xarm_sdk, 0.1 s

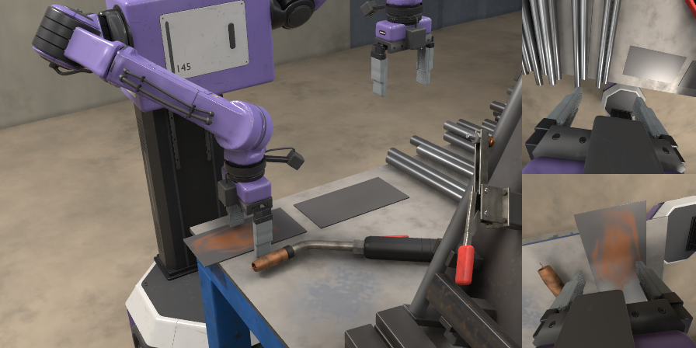R 555 -127 17, -7 0 -100, -100 0 7, 94. L 493 250 194, 0 0 -100, 0 -100 0, 94. Camera 1442 -517 633, -80 38 -46, 46 89 -7
right.set_servo_cartesian([555.1, -126.7, 17.4, 176.2, -0.1, -90.0])
right.set_gripper_position(850)
left.set_servo_cartesian([492.7, 250.3, 194.1, -180.0, 0.0, 0.0])
left.set_gripper_position(850)

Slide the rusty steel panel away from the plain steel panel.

right.set_servo_cartesian([555.0, -127.2, 9.9, 176.6, 0.0, -89.8])
left.set_servo_cartesian([492.3, 250.4, 194.2, -180.0, 0.0, 0.0])
